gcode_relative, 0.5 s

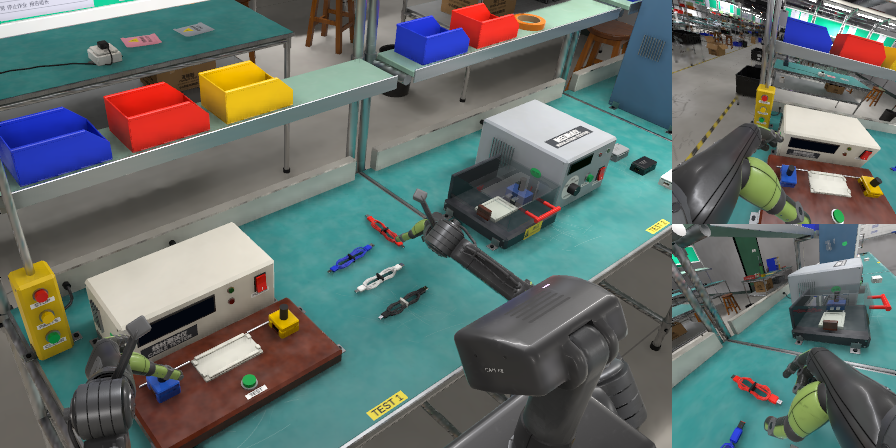R 663 -444 77, 72 11 -68, 15 -99 0, 40, tips 15 9 125, 15 84 125, 6 43 75, -10 40 67, -21 39 60. L 529 281 229, 23 -71 -67, -95 -32 1, 96, tips 15 12 123, 21 -106 124, 4 -106 125, -13 -107 122, -28 -104 102. Camera -169 511 1021, 61 -52 -60, -62 -78 5

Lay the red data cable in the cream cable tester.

T1 G91 G1 X75.1 Y-13.1 Z-26.9 A-0.7 B5.9 C0.1 S32.5
T1 M100 (thumb) -0.1 4.8 0.2
T1 M100 (index) 0.0 -3.9 0.1
T1 M100 (middle) 0.0 0.0 0.1
T1 M100 (ring) 0.0 0.0 -1.1
T1 M100 (little) -0.2 0.0 -1.1
T2 G91 G1 X0.6 Y0.1 Z-0.3
